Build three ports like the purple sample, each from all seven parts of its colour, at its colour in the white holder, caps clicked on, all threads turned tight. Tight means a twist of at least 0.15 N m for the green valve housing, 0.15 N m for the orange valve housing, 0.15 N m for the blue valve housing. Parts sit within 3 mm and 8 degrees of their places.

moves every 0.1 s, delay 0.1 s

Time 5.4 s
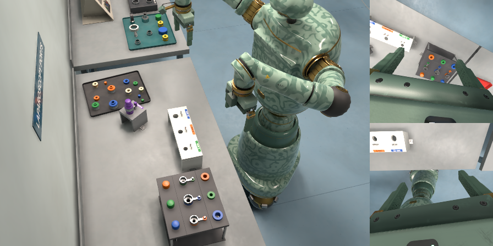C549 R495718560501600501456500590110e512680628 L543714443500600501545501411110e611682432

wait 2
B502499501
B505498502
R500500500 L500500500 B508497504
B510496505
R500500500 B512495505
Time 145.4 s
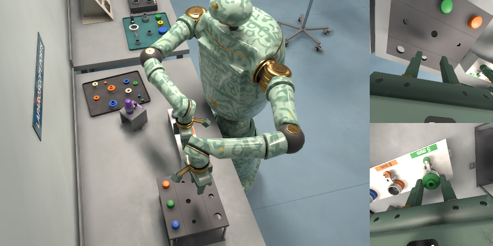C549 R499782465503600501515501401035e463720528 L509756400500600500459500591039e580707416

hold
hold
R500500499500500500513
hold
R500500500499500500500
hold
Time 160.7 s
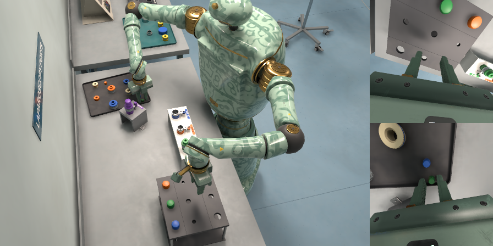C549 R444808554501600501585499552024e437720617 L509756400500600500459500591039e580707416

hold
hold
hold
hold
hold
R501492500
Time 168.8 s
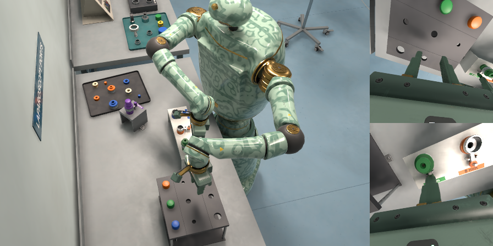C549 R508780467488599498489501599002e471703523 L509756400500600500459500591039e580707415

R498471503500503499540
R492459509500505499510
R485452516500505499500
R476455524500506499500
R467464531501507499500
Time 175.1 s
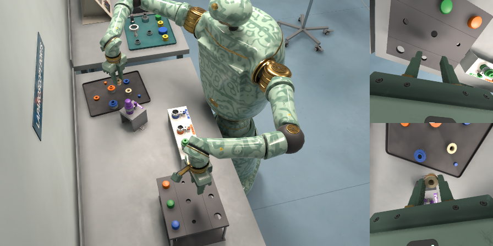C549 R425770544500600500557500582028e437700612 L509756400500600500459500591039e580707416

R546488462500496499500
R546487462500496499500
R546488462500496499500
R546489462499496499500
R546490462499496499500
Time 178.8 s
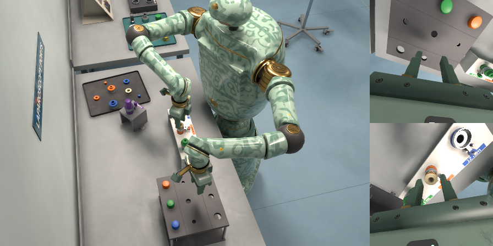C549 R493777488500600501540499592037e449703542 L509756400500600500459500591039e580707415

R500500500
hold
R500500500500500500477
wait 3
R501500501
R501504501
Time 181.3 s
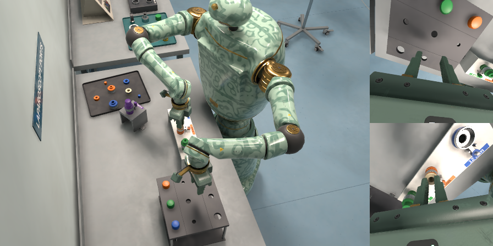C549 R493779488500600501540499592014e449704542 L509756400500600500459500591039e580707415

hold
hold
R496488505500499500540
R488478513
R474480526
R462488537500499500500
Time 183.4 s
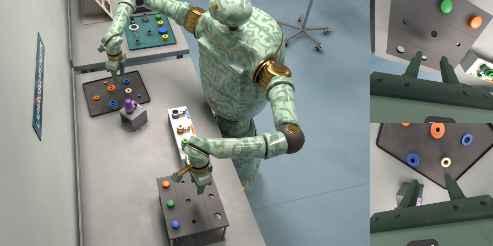C549 R414779562501600499533501594054e442707628 L509756400500600500459500591039e580707415

R467538532
R478538521
R489533510500499501500
R496519504
R499506501
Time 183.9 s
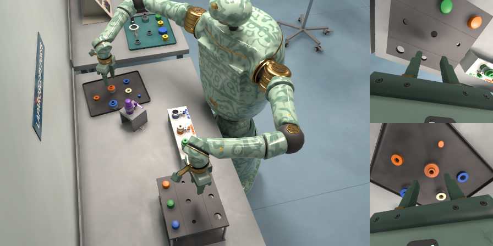C549 R402797573501600499531500595054e441713627 L509756400500600500459500591039e580707415

hold
hold
R501510500
R500520500
R500523500
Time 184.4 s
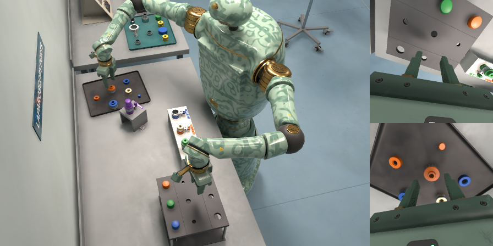C549 R402802573501600500531500595054e441715625 L509756400500600500459500591039e580707415

R500520501
R500512500
R500503500
hold
hold
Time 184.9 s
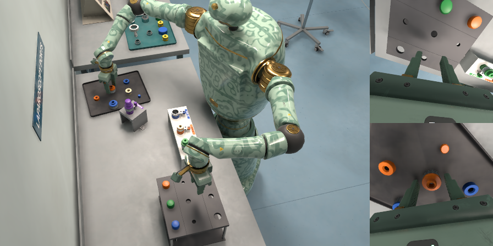C549 R402808573501600500531500595054e440717624 L509756400500600500459500591039e580707415

R500499501500500500472
hold
hold
hold
R501497500
R502486499500498500500
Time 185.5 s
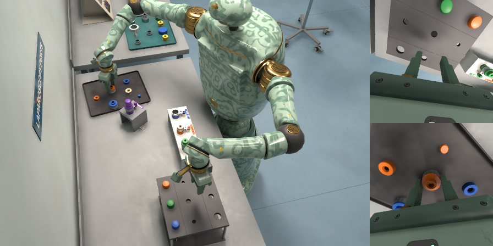C549 R402808574501600500531500595038e440716624 L509756400500600500459500591039e580707415

R503472498500496500500
R510459491500491500500
R518453484500487500500
R527457475501485500500
R534465469501484499500
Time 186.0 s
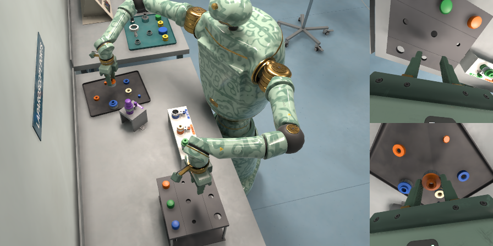C549 R408789568500600499516501599038e442710628 L509756400500600500459500591039e580707415

R538472465501483499500
R540478462500483499500e491484479
R542483461500482499500
R543486460500481500500
R543490460500481500500
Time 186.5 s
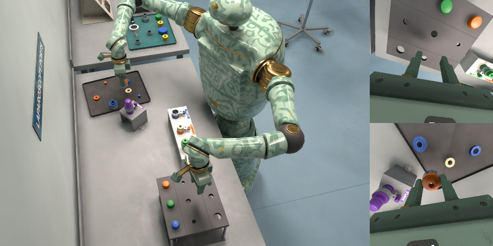C549 R429776548500600500483500599038e438702616 L509756400500600500459500591039e580707416

R543493459500481499500
R544494459500481499500
R544495459500481499500
R545496458499481499500
R544497458499481499500
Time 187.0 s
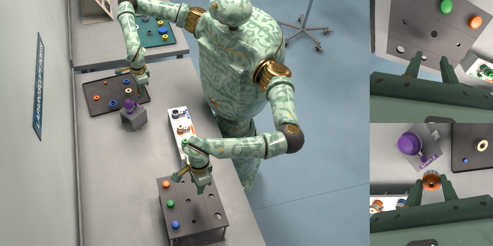C549 R453772526500600501449499586038e434697590 L509756400500600500459500591039e580707416

R544497458500482499500
R544496459500482500500
R544496459499482500500
R544497459499484499500
R544499459499485499500
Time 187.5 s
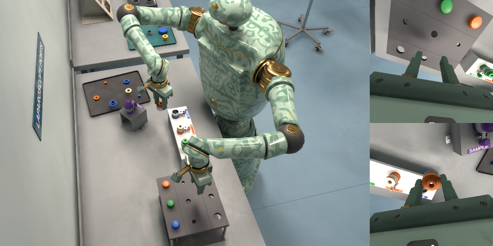C549 R476770503500600501423499564038e441695560 L509756400500600500459500591039e580707416

R541502460499486499500
R532509470500489499500
R520515482500493500500
R510512492499497500500
hold
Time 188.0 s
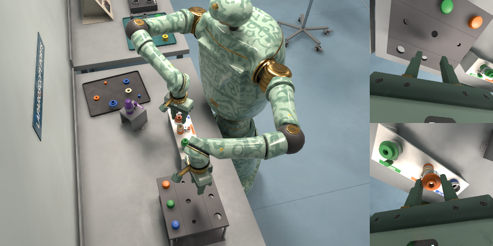C549 R493774488500600501412499548038e450698542 L509756400500600500459500591039e580707416

R501500500
hold
R500500500
R500504499
R500508499
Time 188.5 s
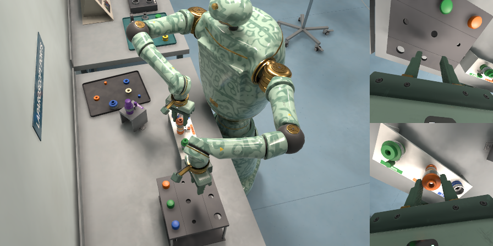C549 R493775487500600501412500548038e450699542 L509756400500600500459500591039e580707415

R500508499
R500507500
R501507501
R501507501
R500504501
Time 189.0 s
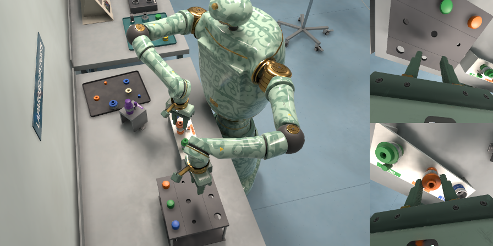C549 R493780487500600501412500548038e450702541 L509756400500600500459500591039e580707415

R500502500
R500501500
R500501500
hold
hold
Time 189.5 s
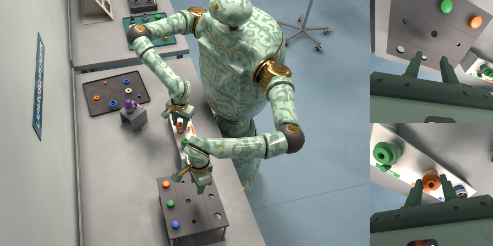C549 R493780487500600501412500548038e450702541 L509756400500600500459500591039e580707416

R500501501497500500500
R501501501495500499500
R501500501
R500500500499500500500
hold
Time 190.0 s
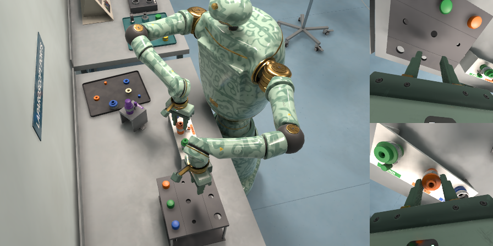C549 R493780487501600496412503548038e449703543 L509756400500600500459500591039e580707416

hold
R500500500500500500519
hold
hold
hold
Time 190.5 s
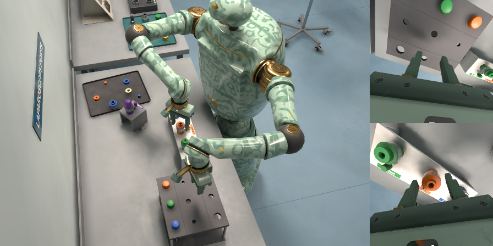C549 R493780487501600496412502548057e449703543 L509756400500600500459500591039e580707415

hold
R501499501502500500500
R501499501504500500500
R501499501503500500500
hold
hold
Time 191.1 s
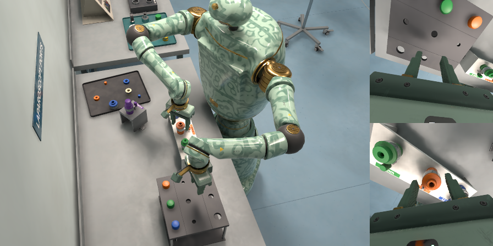C549 R494780488501600500412501548057e450702541 L509756400500600500459500591039e580707415

R500500500500500500497
hold
hold
R500499501500500500497
hold
R501499500500500500497
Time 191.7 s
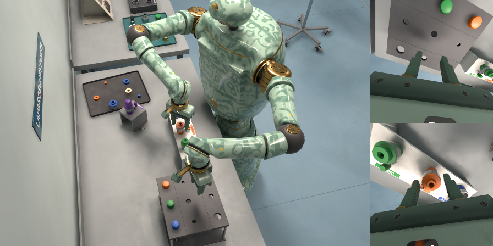C549 R493780488501600500412501548051e450702541 L509756400500600500459500591039e580707416

hold
R500500500500500500497
hold
R500500501500500500497
hold
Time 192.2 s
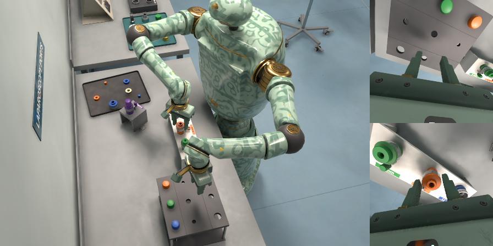C549 R493780488501600501412501548042e450702541 L509756400500600500459500591039e580707416

R501499500500500500497
hold
R500499500500500500497
hold
R500500501
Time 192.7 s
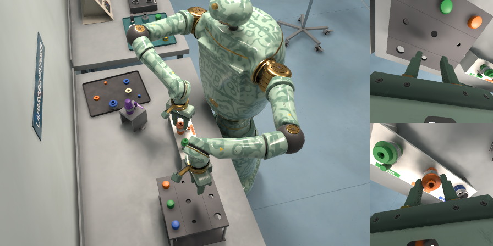C549 R493780487501600501412501548038e450702541 L509756400500600500459500591039e580707415

R501500501500500501496
R501500501500500501509
R500500501500500500500
hold
hold
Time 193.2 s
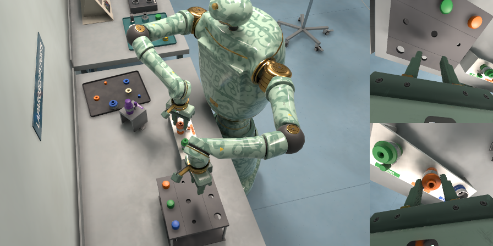C549 R494780488501600501412500548039e450702541 L509756400500600500459500591039e580707415

hold
hold
R500500500500500500490
hold
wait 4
R500501500500514500500
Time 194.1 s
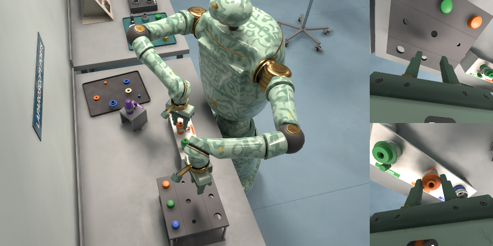C549 R493780488501600501412501548038e450702541 L509756400500600500459500591039e580707416

R500502500500531501500
R500502501500543501500
R500503501500552500500
R500503501500557500500
R500502501501557500500
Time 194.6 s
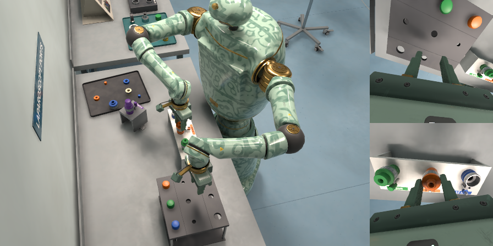C549 R493780488501600500467500594038e449706542 L509756400500600500459500591039e580707416

R500502501501557500500
R500502501501558500500
R500502501500557500500
R501502501500557500500e497518502
R501502501500557500500
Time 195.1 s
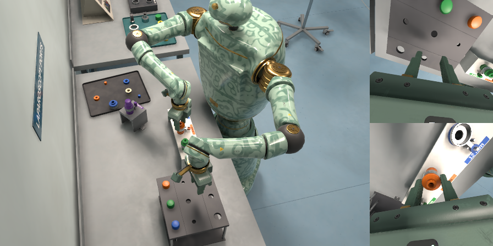C549 R493780488500600501575500566038e448712543 L509756400500600500459500591039e580707415

R501502501500557499500
R501502500501557499500
R501502500501557500500
R501502500500557500500
R501502500499557499500e500522503
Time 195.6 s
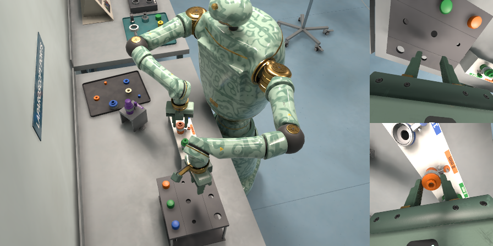C549 R493780488500600501596500474038e447720543 L509756400500600500459500591039e580707415

R501502500500557499500
R501502499500557499500
R501502499500557500500
R500502499500557500500
R500502499499557500500
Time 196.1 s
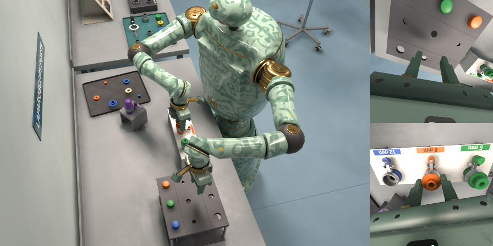C549 R494781488500600501522501402038e448730544 L509756400500600500459500591039e580707415

R500502499499558500500e503515502
R500502499500557500500e501507501
R500502499500555500500
R500502499499547500500
R500502500499536500500
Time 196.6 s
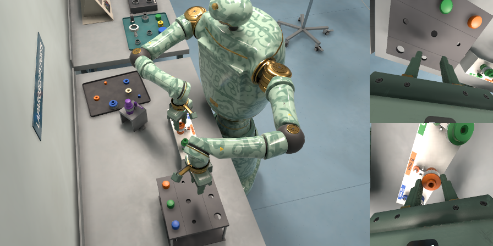C549 R494781488501600501425501433038e450735544 L509756400500600500459500591039e580707415

R500501500
R500501500500502500500
R500501500500498500500
hold
hold
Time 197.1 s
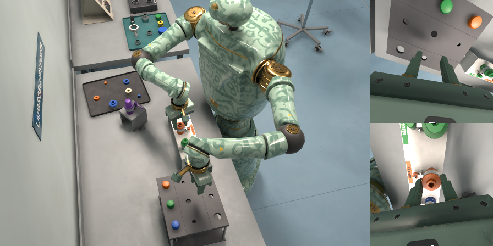C549 R494781488501600501413501450038e450737544 L509756400500600500459500591039e580707415

R500501500500500500512
hold
hold
hold
R500499501499492501500
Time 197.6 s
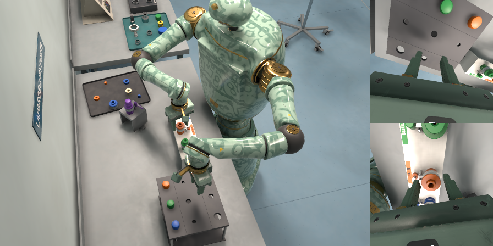C549 R493781487501600501413502450050e450737544 L509756400500600500459500591039e580707415

R500498501499479500500
R501498500500466500500
R500499500500455500500
R500500501500449500500
R500499501500447500500
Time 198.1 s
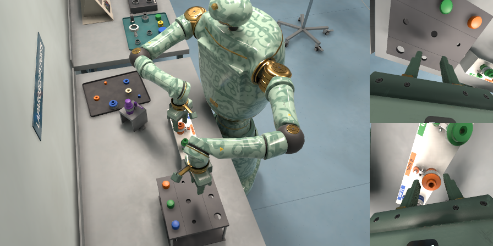C549 R493781488501600501466501406050e448730544 L509756400500600500459500591039e580707415

R500499500500447500500
R501500500500447500500
R501500501499448500500
R500499501499447500500
R500499501500446500500
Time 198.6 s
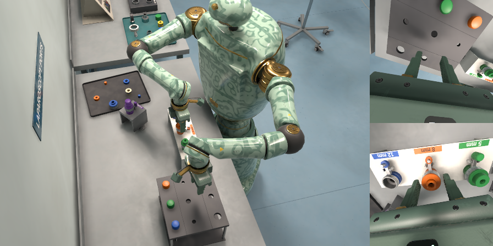C549 R493781488500600501554500416050e447720543 L509756400500600500459500591039e580707415

R501499500500447500500
R501499500500448500500
R500500500500448500500
R500500500500446500500e501491499
R500499500500446499500
